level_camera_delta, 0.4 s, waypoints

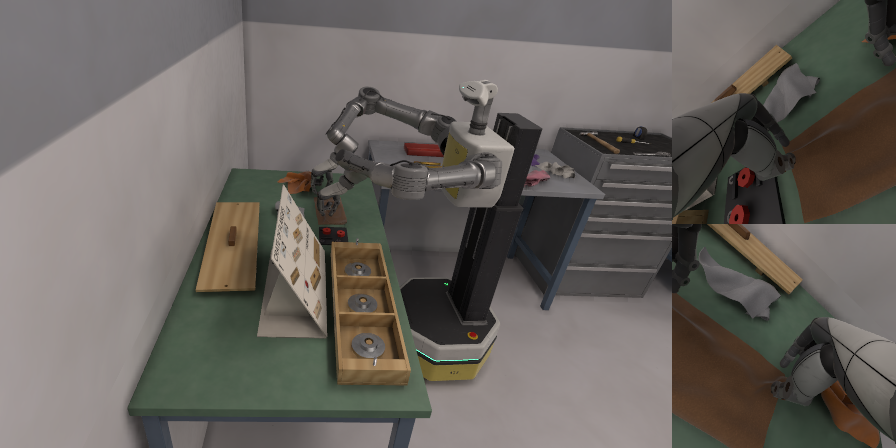R -11 824 1675, -1 100 -1, -98 -1 -21, 14, tips 15 30 134, 16 72 135, 7 47 80, -11 43 71. L 21 824 1479, 0 100 0, 100 0 10, 3, tips 16 -36 133, 18 -65 134, 7 -47 78, -11 -43 70. Base. Camera 866, 4 51 86, 100 -7 0

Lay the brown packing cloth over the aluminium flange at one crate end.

R500480500501501500501t500500500i500500500m500500499r500500500 L500480500500501500510t499506502i499493501m500500503r500500502 B500500500
